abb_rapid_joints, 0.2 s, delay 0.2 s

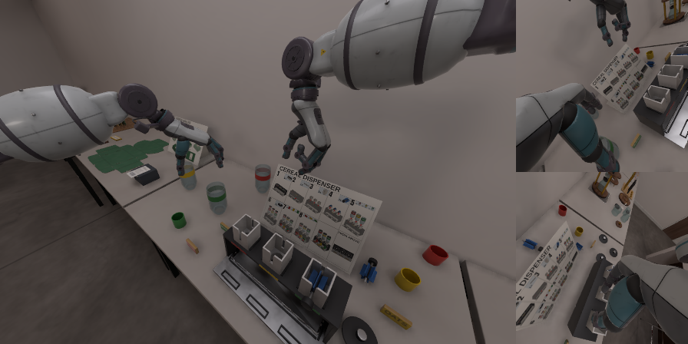R joints 144 11 -111 87 -49 94 -1, 645 106 423, 1 41 -91, -43 -82 -37, 29, tips 22 24 153, 22 92 155, 9 54 93. L joints 107 88 -73 117 101 -63 -13, 585 415 365, 2 2 -100, -75 66 0, 110, tips 22 7 153, 30 -123 155, 6 -123 155. Torso joints 480. Base. Camera 197 35 682, 76 33 -56, 39 -92 0
T_ROB_R: MoveAbsJ [143.5,11.1,-110.9,86.8,-48.9,94.2,-0.9], vmax, fine, tool0;
T_ROB_R: g_MoveTo 29.3;
T_ROB_R: Set_thumb [21.5,23.6,153.0];
T_ROB_R: Set_index [21.6,92.4,154.8];
T_ROB_R: Set_middle [8.8,54.1,92.6];
T_ROB_L: MoveAbsJ [106.9,87.8,-73.2,117.1,101.5,-63.2,-13.1], vmax, fine, tool0;
T_ROB_L: g_MoveTo 109.9;
T_ROB_L: Set_thumb [21.6,7.1,153.2];
T_ROB_L: Set_index [30.3,-123.4,154.6];
T_ROB_L: Set_middle [5.7,-123.1,154.7];
Set_torso [480.3];
Set_base [0.0,0.0,0.0];

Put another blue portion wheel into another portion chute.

T_ROB_R: MoveAbsJ [142.1,12.2,-113.7,82.0,-43.6,92.5,9.0], vmax, fine, tool0;
T_ROB_R: g_MoveTo 29.8;
T_ROB_R: Set_thumb [21.7,23.3,153.1];
T_ROB_R: Set_index [21.5,93.3,154.8];
T_ROB_R: Set_middle [8.8,54.7,92.2];
T_ROB_L: MoveAbsJ [106.8,87.7,-73.3,117.1,101.4,-63.1,-13.1], vmax, fine, tool0;
T_ROB_L: g_MoveTo 109.5;
T_ROB_L: Set_middle [5.7,-123.3,154.7];
Set_base [-0.1,-0.1,0.0];
